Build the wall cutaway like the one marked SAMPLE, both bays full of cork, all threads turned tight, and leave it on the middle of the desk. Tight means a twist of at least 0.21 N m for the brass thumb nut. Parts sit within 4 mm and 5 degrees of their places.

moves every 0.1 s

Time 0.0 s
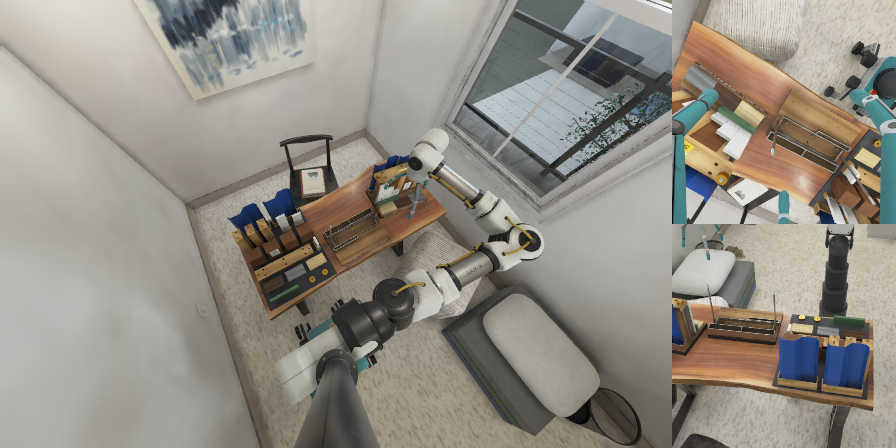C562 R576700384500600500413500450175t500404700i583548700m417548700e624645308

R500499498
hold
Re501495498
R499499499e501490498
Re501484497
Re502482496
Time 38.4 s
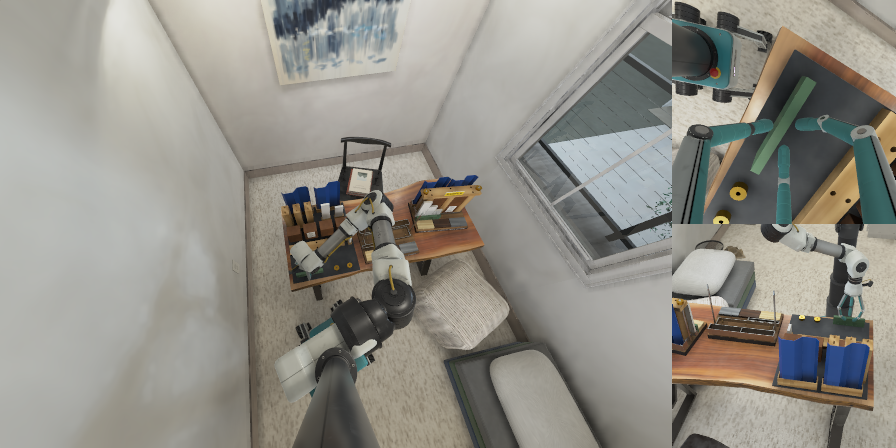C562 R465797331500600500481500598029t500479699i519510699m482510700e540682361

R500510498t500501499i498499499m502499499
Rt500506498i492496497m508495497
R500501499t500513495i486491494m514490494
Rt500516495i481489493m519488492
Rt500516495i488489495m513489494
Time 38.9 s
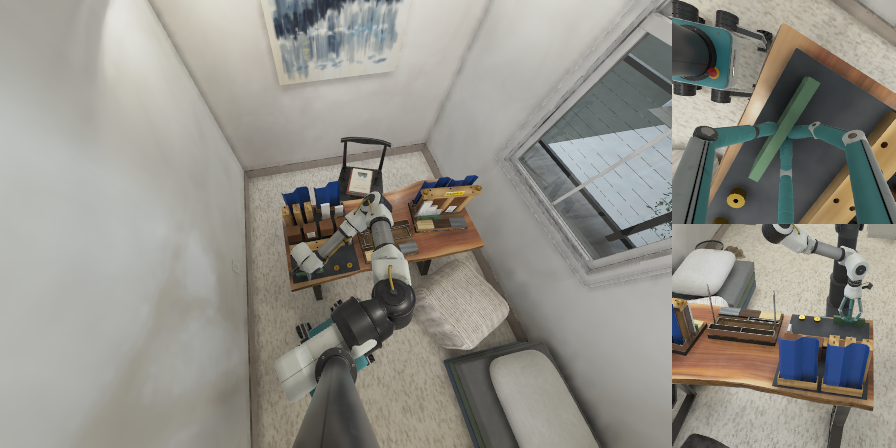C562 R465800331500600500480500598009t500485698i505507696m495507697e539683361

Ri489490495m512489494
hold
Rt500516495
R501494499
R505487501
R514480505
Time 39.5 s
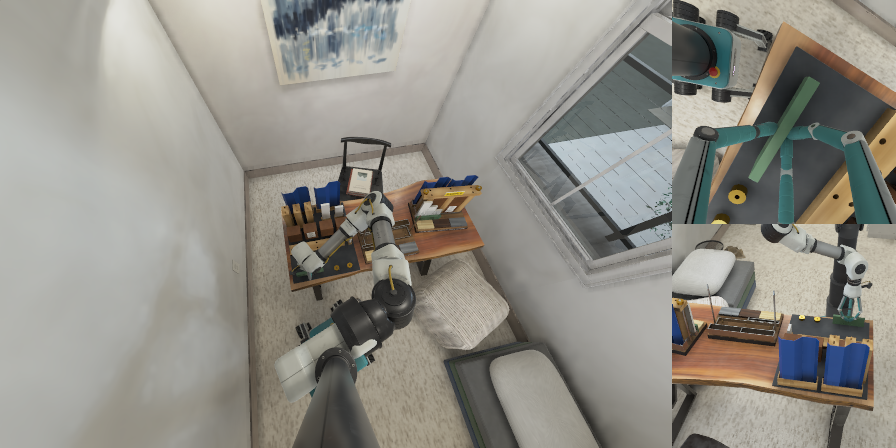C562 R466798331500600500480500598008t500485698i505507696m495507697e540683361

R528477510
R545479515e552477501
R560482521e567475496
R569485525499500500500e576475489
R573488527e584482479
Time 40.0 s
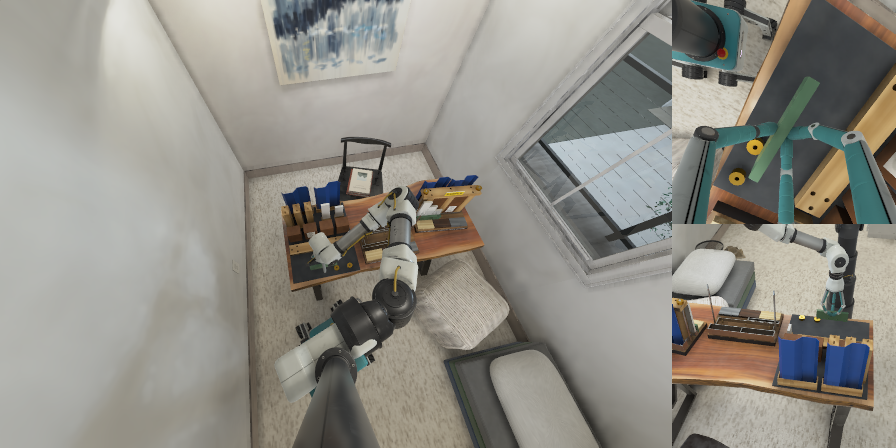C562 R487790340500600499480500598008t500485698i505507696m495507697e561674360

R575489527498500500500i490489495
R575490527m511488495
R575490527
R575491527499500499500e568484457
R574491527e562483455
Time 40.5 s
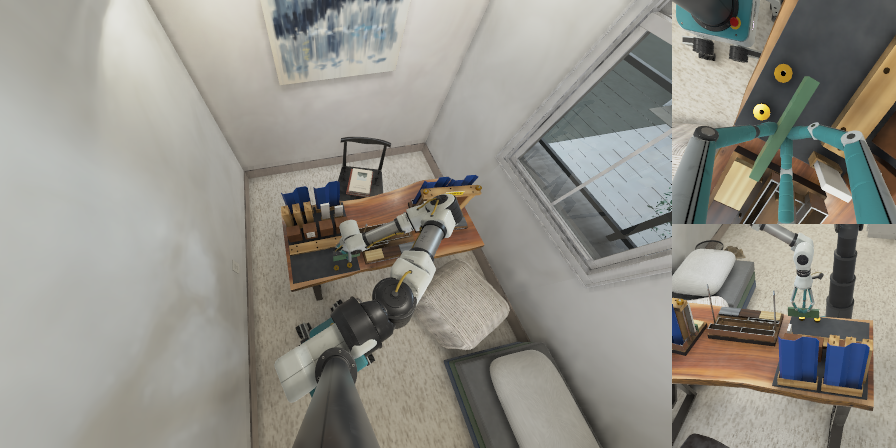C562 R518787351499600497480503598008t500485699i505506697m496506697e593666346

R575491527499500499500
R574492527
R572494527499500499500
R566497524
R557502521i490488495m510488494
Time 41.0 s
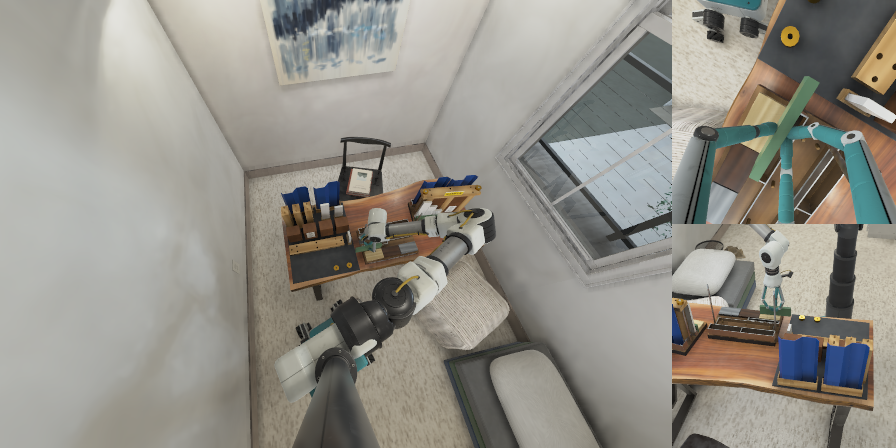C562 R548785362500600496480504598008t500485699i505506697m496506697e612660328

R543508515
R528513510
R515512505
R506508501
hold
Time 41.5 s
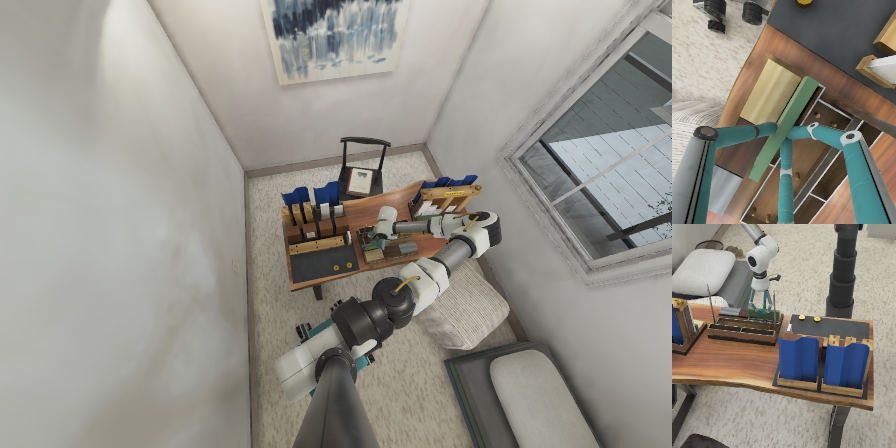C562 R558789366500600496480504598008t500485699i505506697m495506697e614659325

hold
hold
hold
Rm510487494
hold
hold
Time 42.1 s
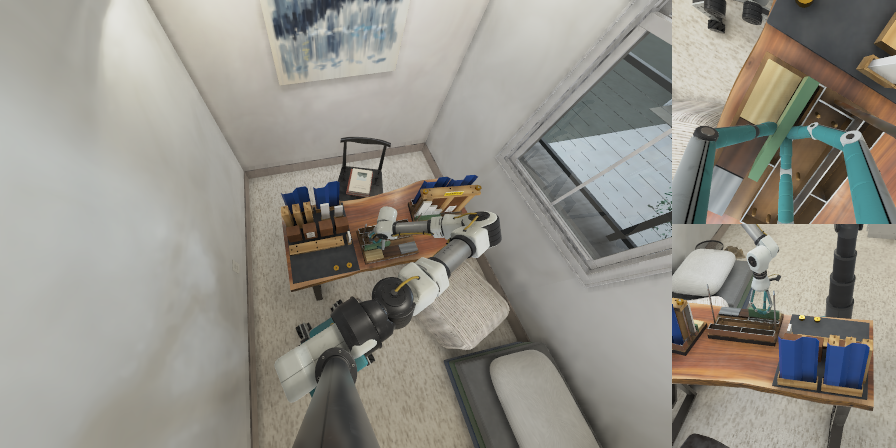C562 R558790366500600496480504598008t500484699i505506697m495506697e614659325

R499498499i489490494m512490493
hold
hold
R499502499499499500500
R499506500
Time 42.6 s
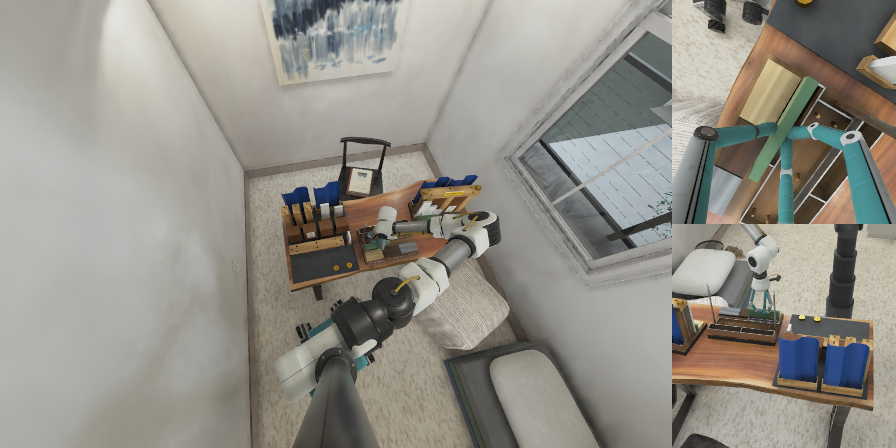C562 R557790366500600495480505598008t500485699i505506697m496506697e614659325

R499511500
R499513499
R500510498
hold
R500501498
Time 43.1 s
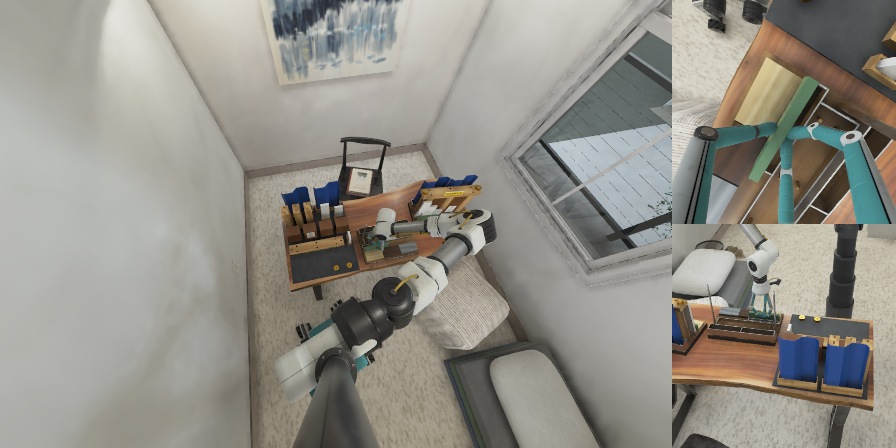C562 R557794366500600495480505598008t500485699i505506697m496506697e612661328

hold
hold
R500502499499500501500
R501506500t500512496i492492496m508492496
Rt500504499i497497499m503497499
Rt500499500i501500500m499500500
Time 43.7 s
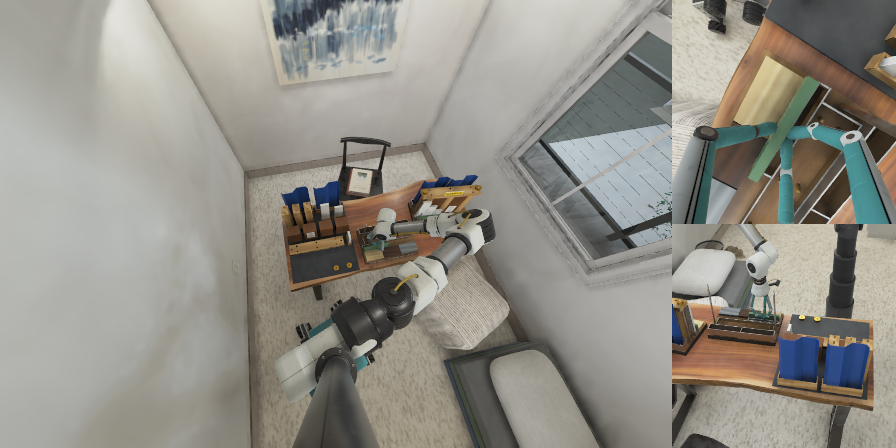C562 R558796366499600494480506598009t500484699i505506697m495506697e611661328

Rt500499500i501501500m499501500
Rt500499500i502501500m498501500
Rt500498500i502501500m498501500
Rt500495500i508503501m493503501
Rt500494500i509503501m490503501
Rt500497500i508502501m491502501
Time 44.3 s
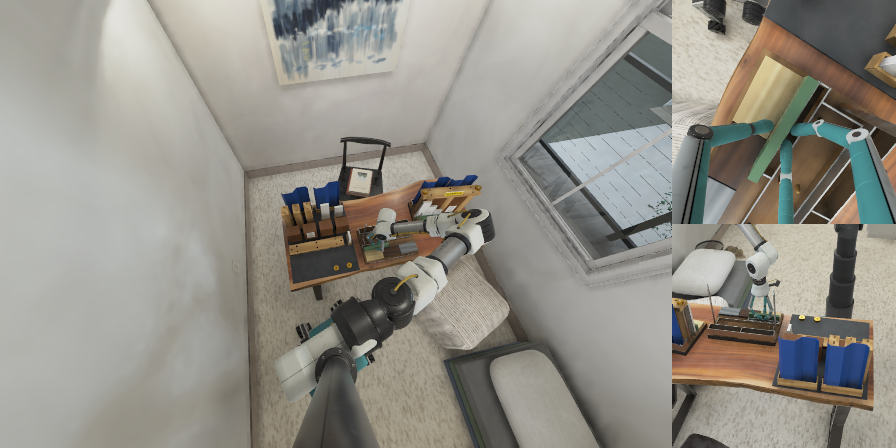C562 R558796366499600494479506598024t500477699i513510698m488510698e611661329

Rt500501500i505501501m494501501
Ri503501501
Rt500501500m498500501
Ri502500501
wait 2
R499491498
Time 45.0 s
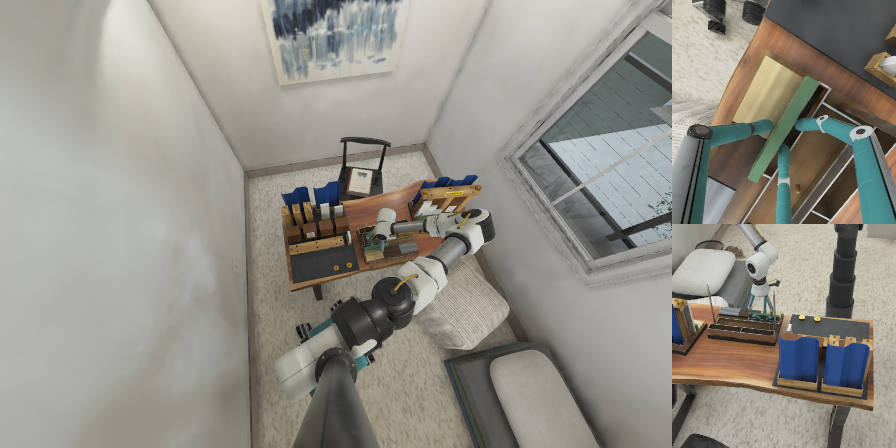C562 R558796366499600494479506598032t500478699i520511700m481511699e611661329

R500484499
R501478501
R504477506500498500500t500499500i501501500m499501500
R505478515500493501500
R505480524500487501500
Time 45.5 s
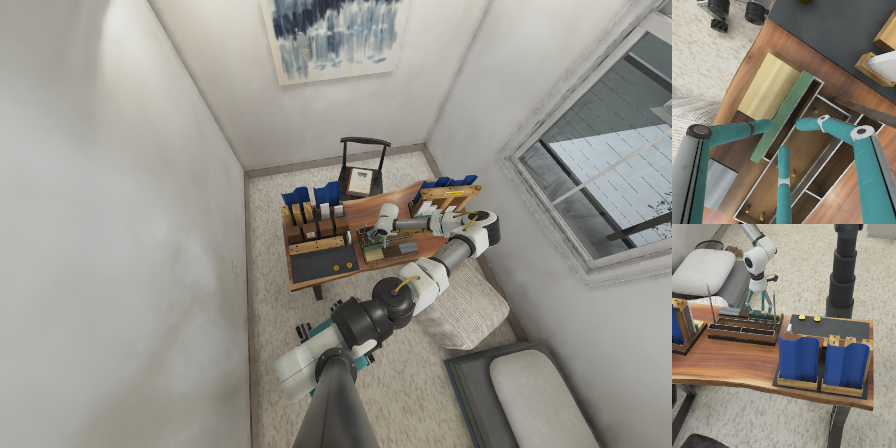C562 R559788369499600494475506597034t500477699i521512700m480512699e614659326

R497482533501480501500
R488484536501473501500
R474486535502466501500e480503525
R462488529502459501500e475502529
R449489518503450501500e472500531
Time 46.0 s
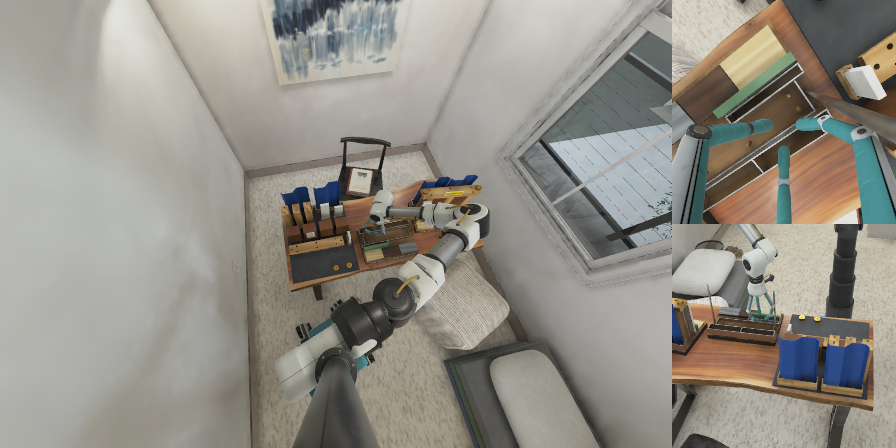C562 R551783384499600495436503576034t500477699i521512700m480512699e608659332

R440489508503443502500e470503530
R434490497503438502500e469502529
R434493491503438501500
R441499486502445500500
R452504485502455500500
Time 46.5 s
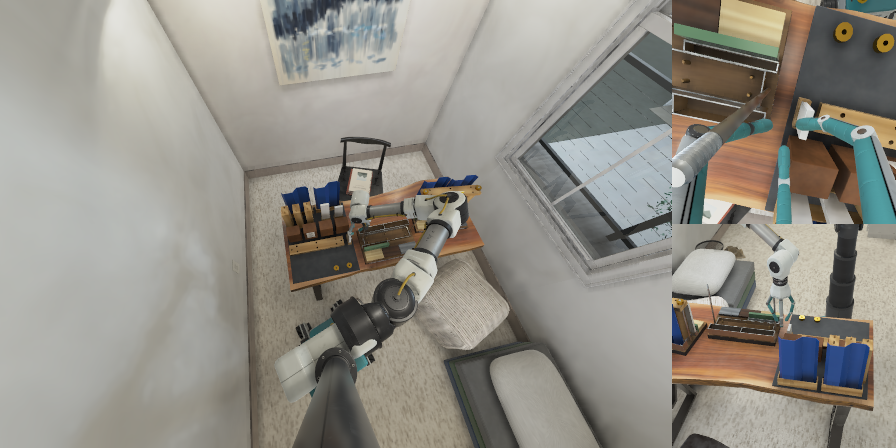C562 R526780383500600499400501503034t500477699i521512700m480512699e596660344

R467510486501469500500
R481514490501481501500
R491512494
hold
hold
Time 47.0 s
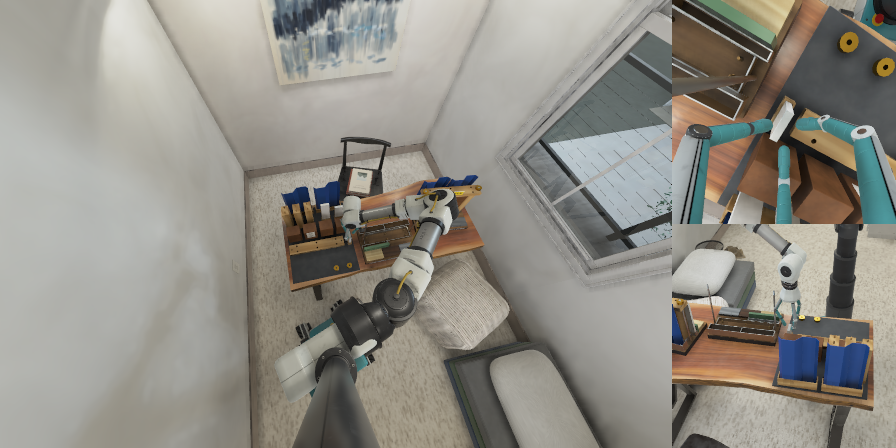C562 R519785380500600500402500480034t500477699i521512700m480512699e590663349

R500499498
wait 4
R501498498
hold
hold
R500499499
hold
hold
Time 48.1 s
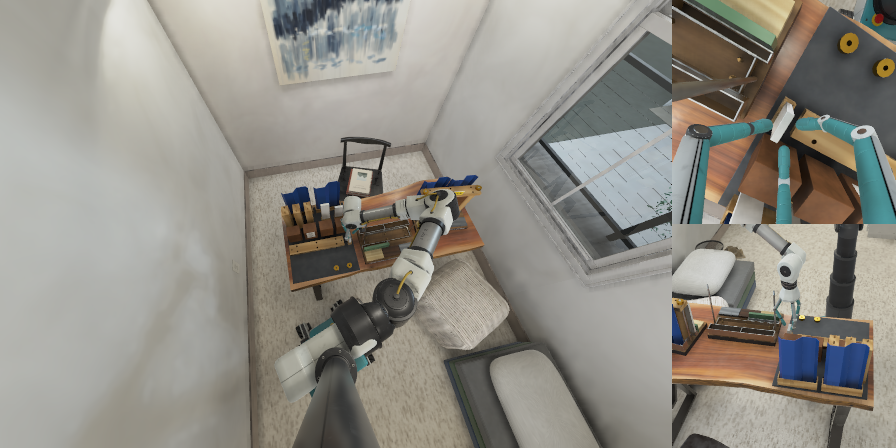C562 R519785380500600500402500481034t500477699i521512700m480512699e590663348

hold
R499506498
R499513498t500502500i497498500m502499500
R499518498t500507500i492496500m507496500
R499517499t500511500i489494500m510494500
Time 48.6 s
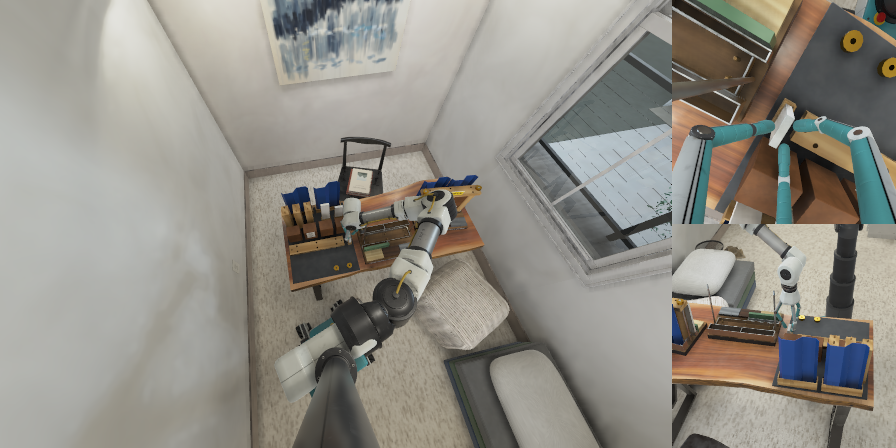C562 R519789380500600500402500481023t500482699i515509700m484509700e589665349

R499511499t500501500i497498499m502499499
Rt500506498i491495497m508495497
Rt500512496i486491494m515491494
Rt500517494i481488492m519488492
Ri487489493m513490494
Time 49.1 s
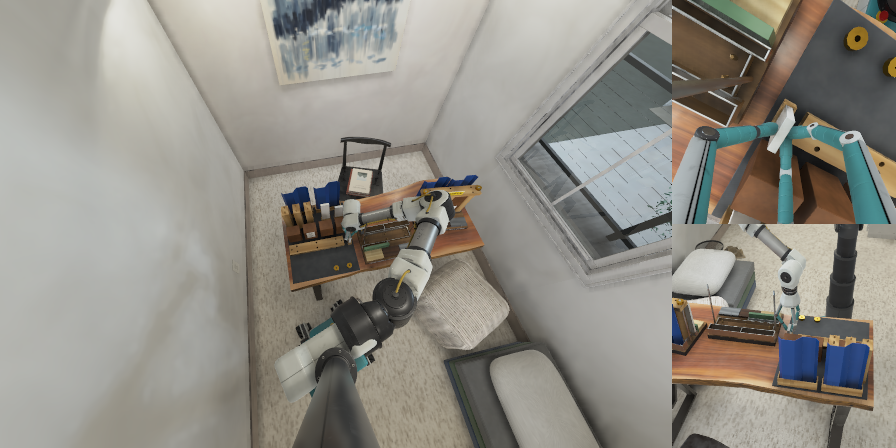C562 R519792380500600500402500480006t500486698i505506697m495506697e588666350

Rt500518494i489488494m510489495
Rt500517494
Rt500516495i490487495m509488495
R500495498
R500488498
R500481499i487490493m513490494e505492498
R500478499e506488498
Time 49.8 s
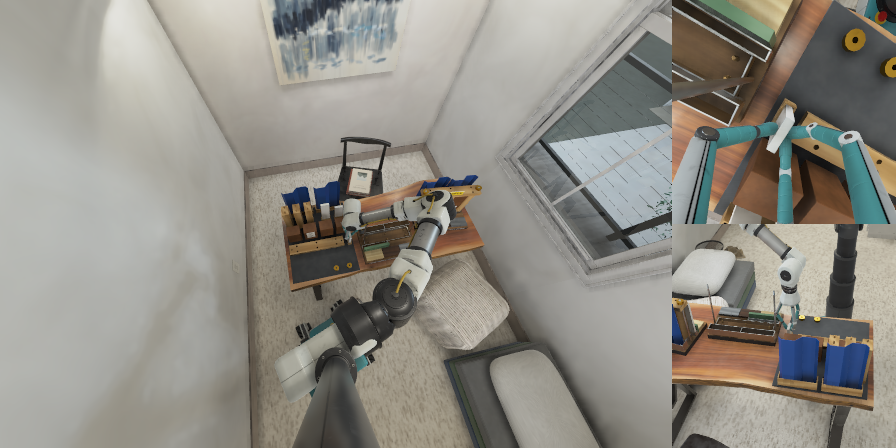C562 R519789380500600500402500481006t500486699i504505697m495505697e589665349

R502475500500502499500e507489497
R506473503500507499500
R514471507500516499500
R526472511499527499500
R539474514499538499500
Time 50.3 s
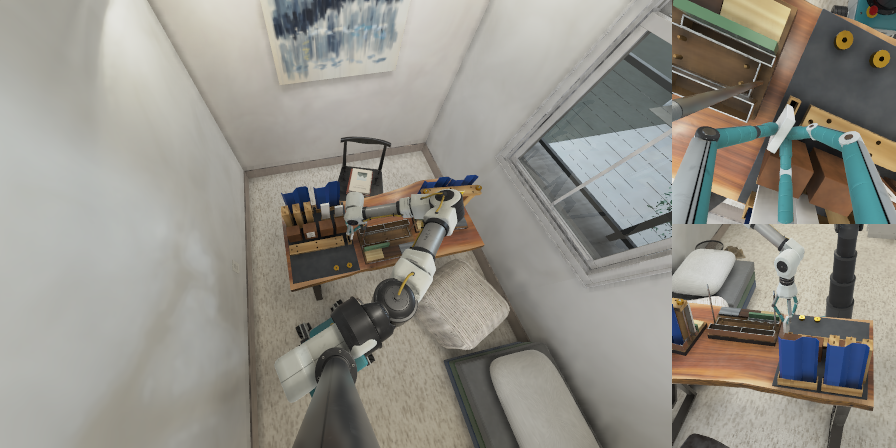C562 R523778382501600500400501496006t500486699i504506697m495506697e594660346

R553478515499549499500
R563483509499556498500
R569487499499560498500
R569493487499561497500
R567498476499560497500
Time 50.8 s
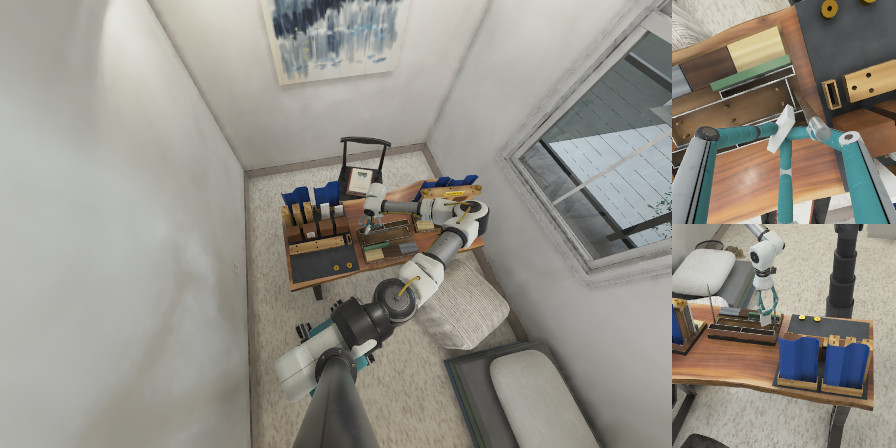C562 R548772385501600497426503567006t500486699i504506697m495506697e609658332

R559506470499555497500
R548513469500547497500i488488493
R533519474500534497500
R519521482500520498500
R509518490500509499500
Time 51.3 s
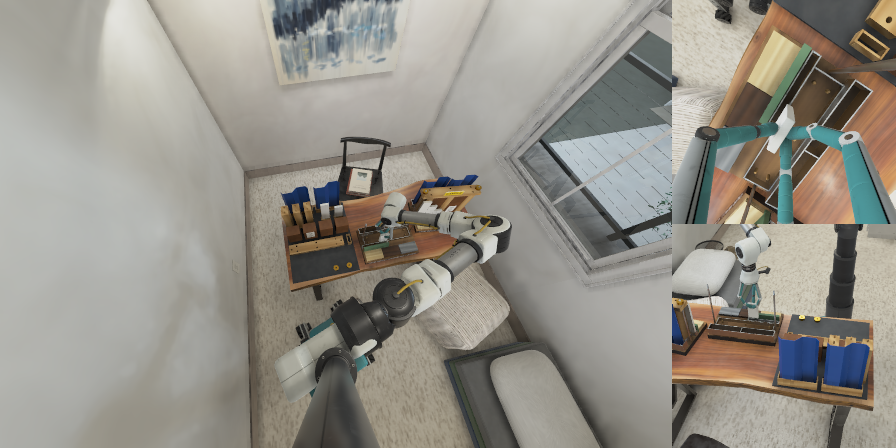C562 R567777374503600495479505598006t500486699i504506697m495506697e618656320

hold
R501504498500501500500
hold
hold
hold
R499498498501498501500
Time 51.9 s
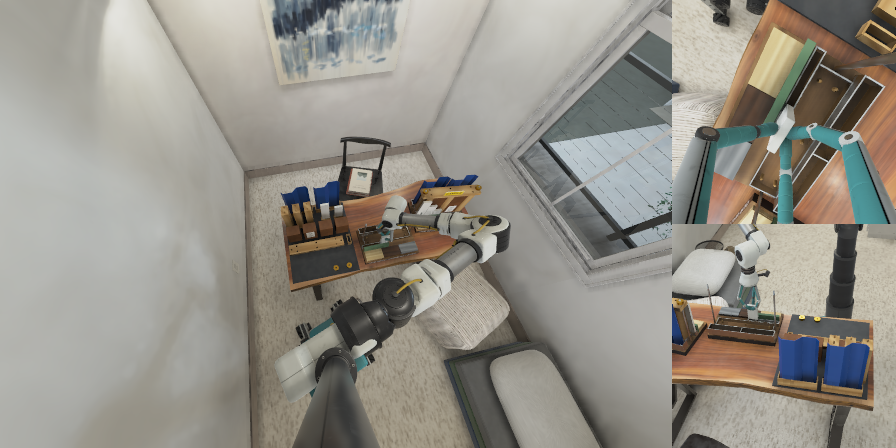C562 R568781373503600495482506598006t500486699i504506697m495506697e618657320

R499499497502496502500
R499501497
R499504497501498502500
R499506499
R499507499
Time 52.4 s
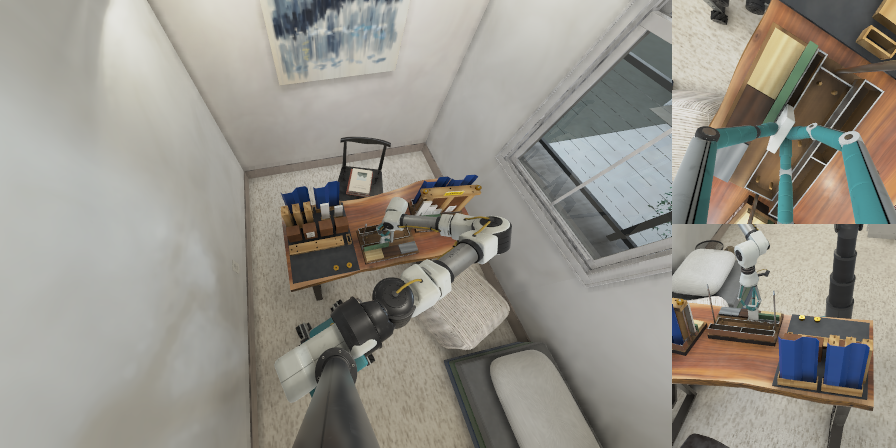C562 R568782373500600496479504598006t500486699i504506697m495506697e618657319

R499505499
hold
hold
hold
R502500498501500500500
R503502498
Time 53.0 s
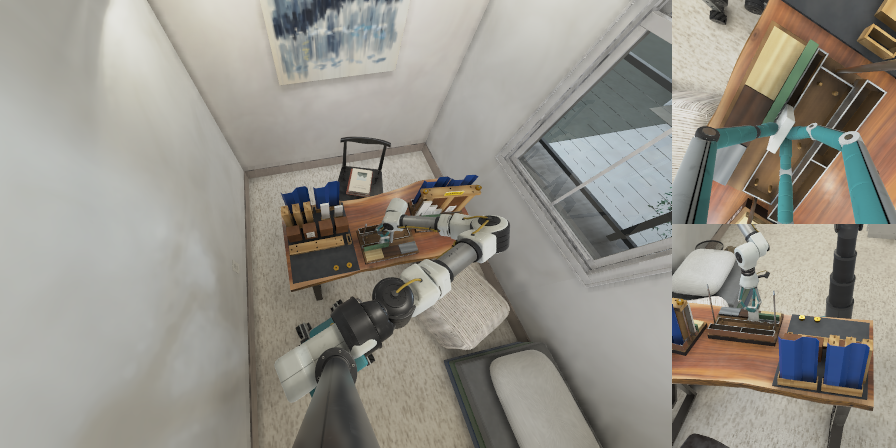C562 R568784373500600496479504598006t500486699i504506697m495506697e618657320

R504505498
R502507499i489487494m513489494
R501508499
R500508499t500512496i492491496m510492496
Rt500504499i497497499m503497499
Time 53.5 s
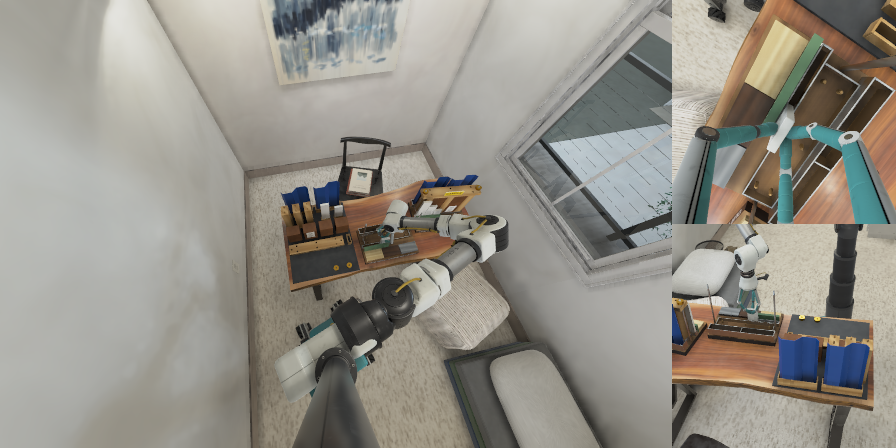C562 R569787373500600497479503598006t500486699i504505697m495506697e617657321

Rt500499500i500501500m499500500
R500500498t500499500i501501500m499501500
Rt500499500m498501500
Rt500498500i502501500m498501500
Rt500494500i507503500m492503500
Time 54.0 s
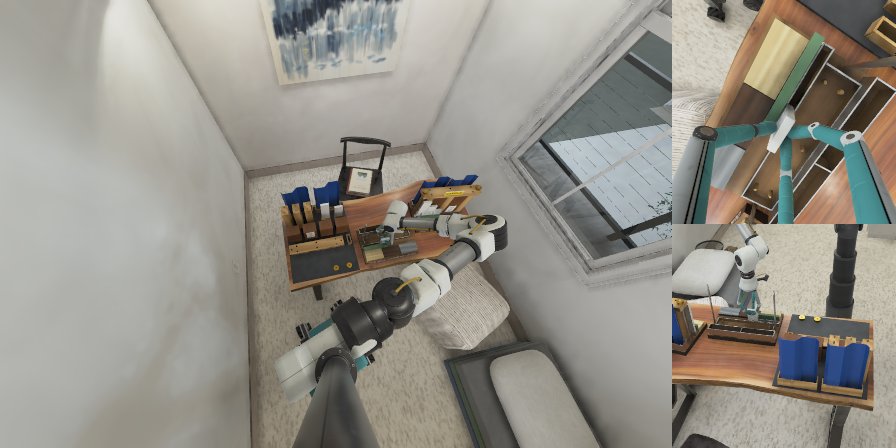C562 R569788373500600497479503598012t500483699i506507698m493507698e617657321

Rt500494500i510504501m491503501
Rt500497500i509503501m492502501
Rt500501500i506501501m495501501
Rm497501501
hold
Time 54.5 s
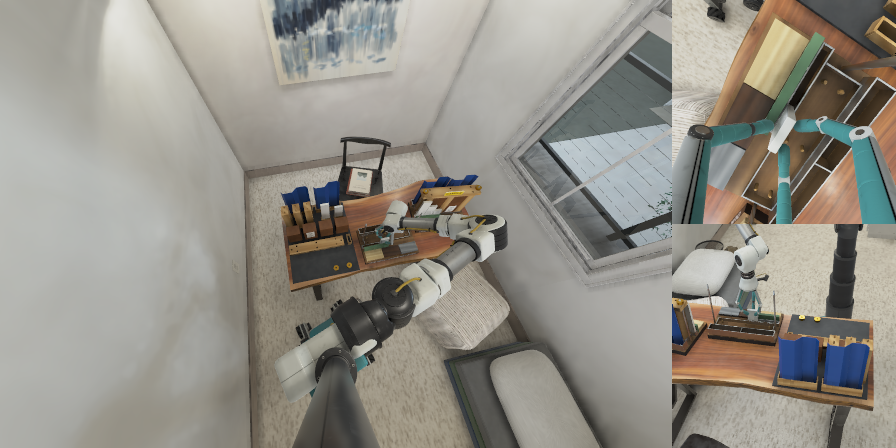C562 R569788373500600497479503598029t500479699i518511699m482511699e617657321

hold
R500491499
R499483499
R496475501
R492472504t500498500i502501500m498501500
R483471511
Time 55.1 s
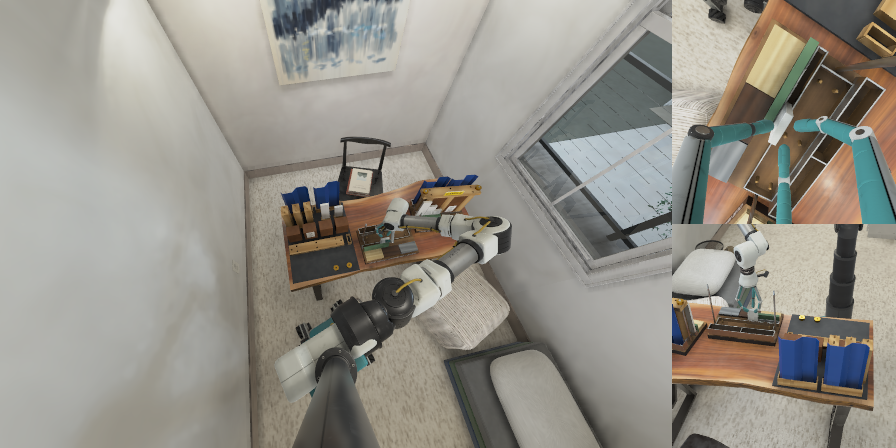C562 R568781374500600497479503598030t500479699i518511699m481511699e618656319

R474471519
R461471528501500500500
R451471535e475502536
R443472540e467500544
R438473542501501500500e459498548
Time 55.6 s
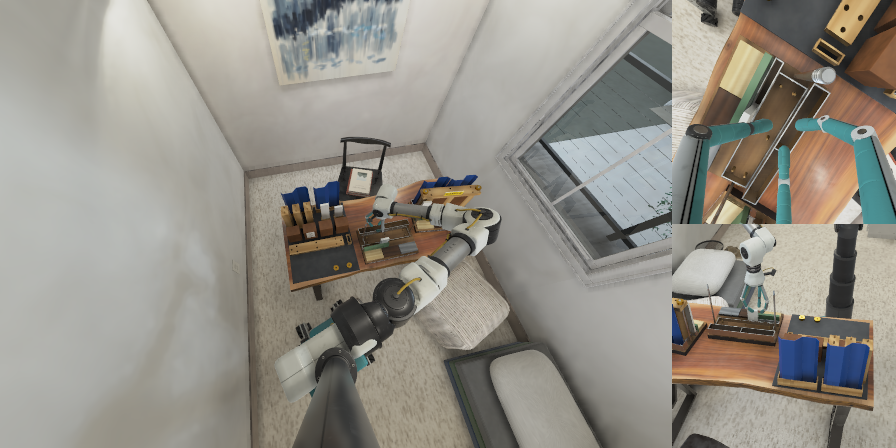C562 R552770386500600498479502598033t500477699i520512699m480512699e611657329

R436475540e456495547
R434477536
R431480531
R428482528501501500500
R426483526
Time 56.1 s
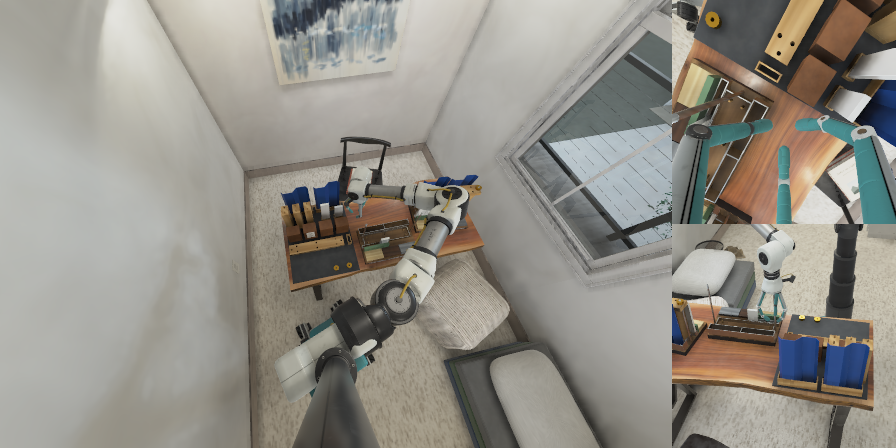C562 R525761401500600498480502598033t500477699i520512699m480512699e591655348

R426484526
R427486524e438497530
R429488523501500500500
R437492520
R447498516
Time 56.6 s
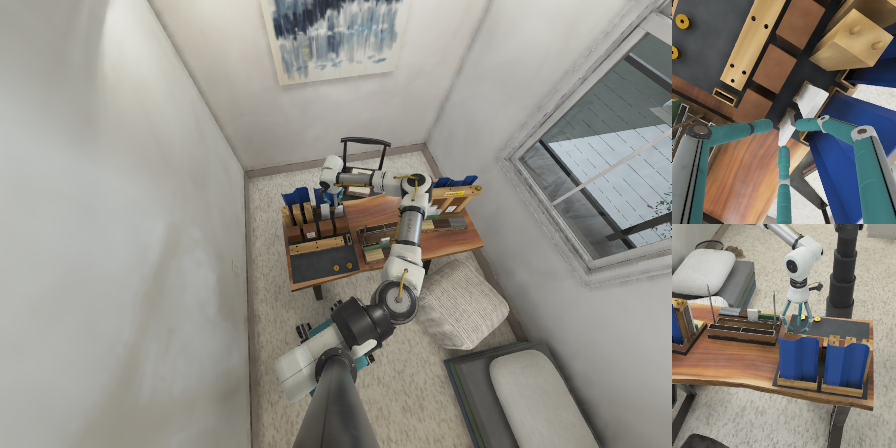C562 R496757412501600499481501598033t500477699i520512699m480512699e566655361

R463506511
R476510507501500501500
R488509503
hold
hold
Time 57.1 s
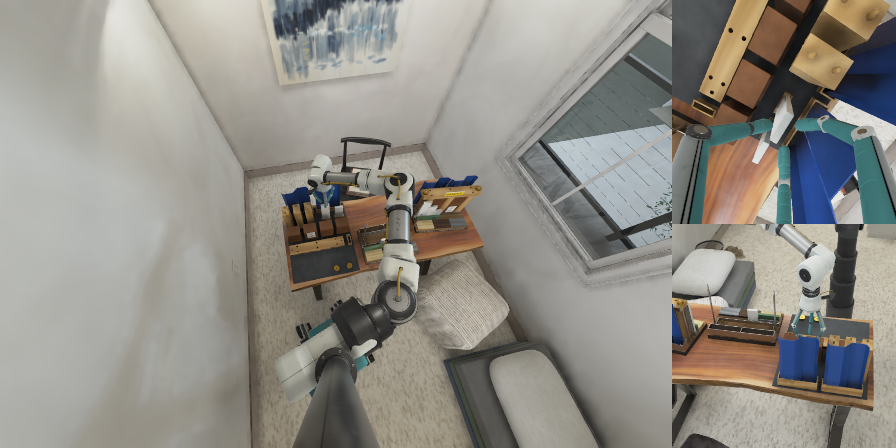C562 R486761416500600499481501598033t500477699i520512699m480512699e556658363

R500498498501500500500
hold
hold
hold
R500506499
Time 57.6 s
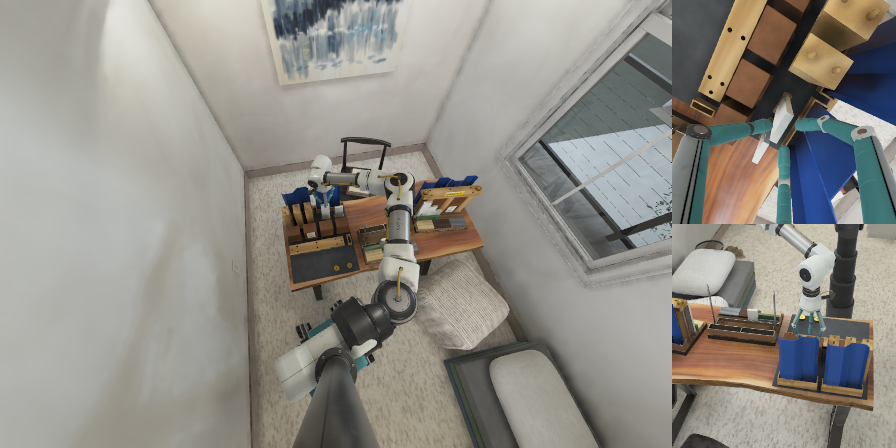C562 R486761416500600500481500598033t500477699i520512699m480512699e556658363

R500513500t500502500i499499500m502499500
R500518499t500507500i494496500m507496500
R500517499t500511500i491494500m510494500
R500511498t500506500i495497500m505497500
Rt500504499i495497498m505497498
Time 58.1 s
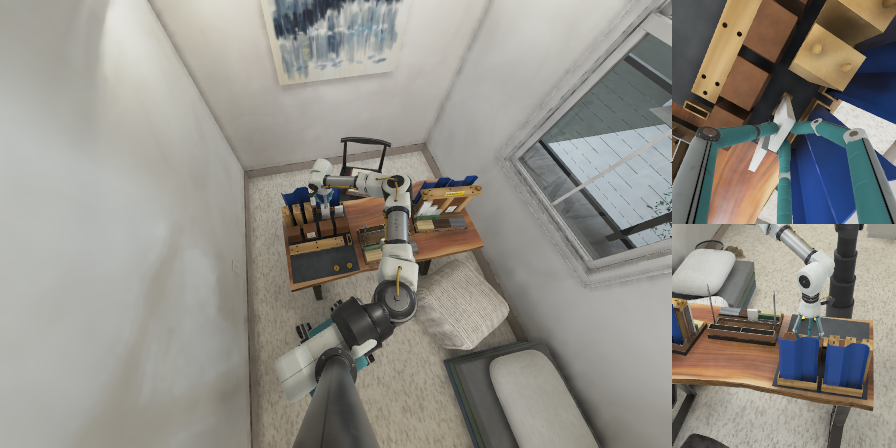C562 R486767416500600500480500598016t500485699i512508699m488508699e554661363

Rt500509496i489493495m511493495
Rt500515494i483489492m517488492
Rt500515494i486489494m514489494
Rt500517494i491489496m509488495
Rt500516495i493488496m508488496
Rt500515495
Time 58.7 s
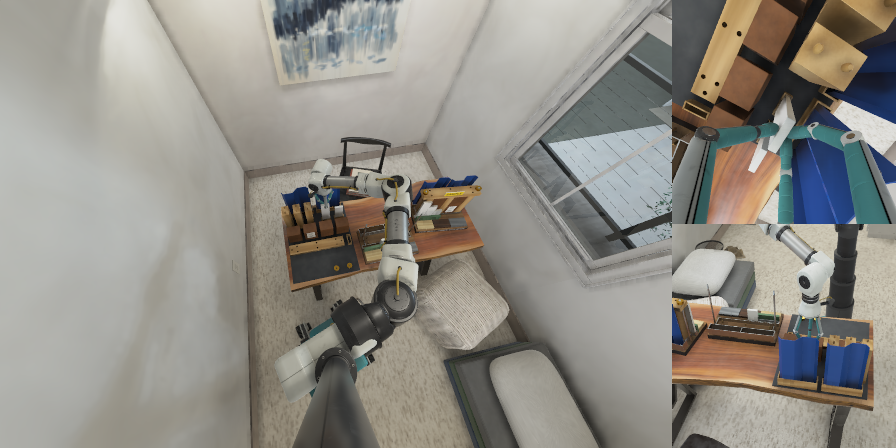C562 R486767416500600500481500598007t500486698i505506697m495506697e554661363

R500494498i493487496m507487496
R500487498e501494501
R500479498e504489500
R501473497t500516494i494487495m506487495e506488500
R505465494e513485498
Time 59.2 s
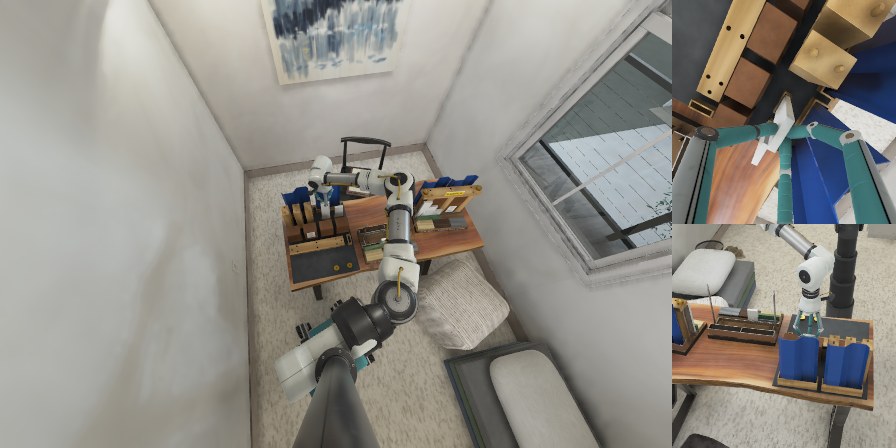C562 R486760416500600500481500598006t500485699i505505697m495505697e556657363

R513456488t500517494i495487496m505487495e523480496
R521450481
R529447474499499500500i497487497m504487496
R534455468
R537466463
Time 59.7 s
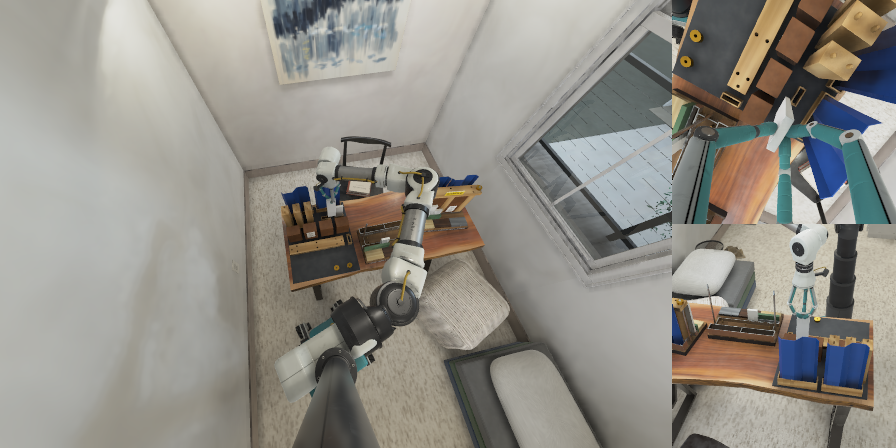C562 R496741408500600500480500598007t500485699i506504697m495504697e570648359

R540481456499500499500i497487497m503487497e551493477
R544492449499500499500
R549501443
R552506440498499499500
R553510440
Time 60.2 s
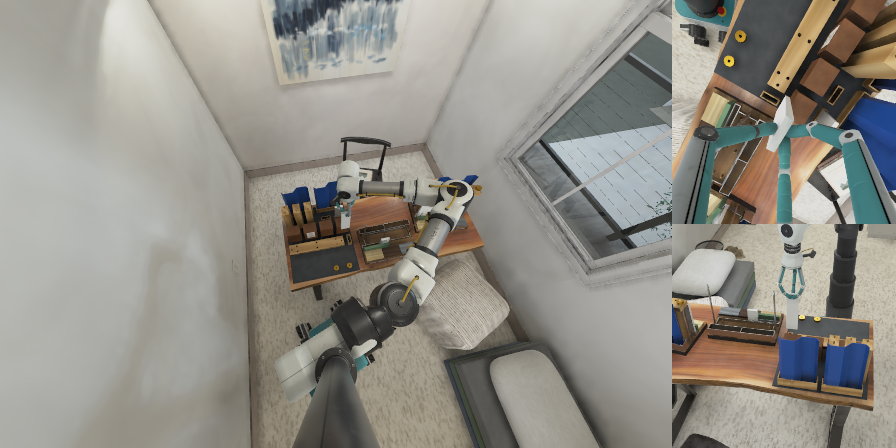C562 R515740386500600499479501598007t500485699i506504697m495504697e593649347

R552512443
R551514450
R550515460499499499500
R548518473
R544522486
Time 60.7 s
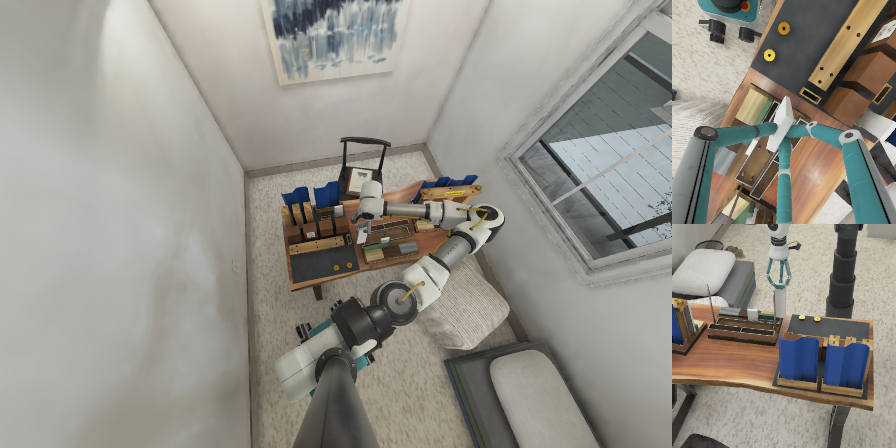C562 R536746369501600498478502598007t500485699i506504697m495504697e612654328

R536525495499500499500
R525526499
R514520500
Rt500519493i498487496m502487496
R501503499
